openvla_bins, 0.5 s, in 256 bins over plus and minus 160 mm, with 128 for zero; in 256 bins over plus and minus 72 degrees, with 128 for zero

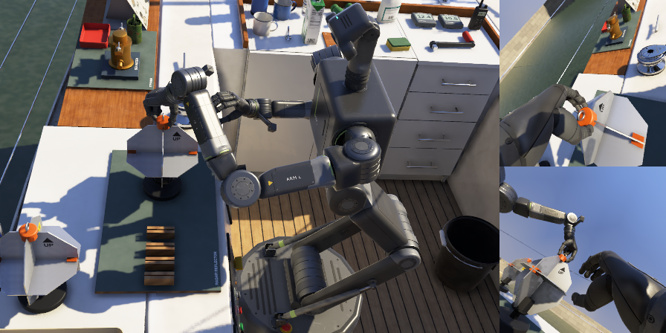R -111 -161 1855, -83 46 -32, 0 -57 -82, 40, tips 15 19 124, 21 74 125, 4 74 125, -13 75 122, -27 76 109. L -247 -136 1645, -9 71 70, 80 47 -37, 34, tips 16 -22 124, 24 -70 125, 7 -71 125, -10 -43 56, -22 -41 51. Base. Camera 1359, 11 -71 -69

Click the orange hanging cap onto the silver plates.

129 128 128 128 128 128 109 128 128 128 128 128 128 128 128 128 128 128 128 128 128 128 126 142 142 128 128 128 50 128 128 128 128 128 128 128 128 128 128 128 128 128 128 128 128 128 128
